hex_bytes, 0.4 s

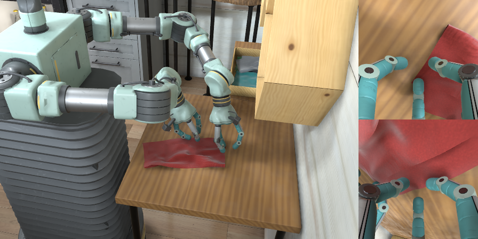R 54 823 963, 40 92 -5, -35 20 91, 29, tips 0 -23 147, 19 11 147, -19 11 146. L 165 823 905, 15 93 -34, -61 -19 -77, 35, tips 0 26 147, 23 -13 147, -21 -12 146. Base. Camera 846, 0 62 79, 100 0 0

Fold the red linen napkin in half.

800800800800800800C6380080080080080080080080080079F7AB7D2800800800BAB8008008008008008007EF7F2802800800800
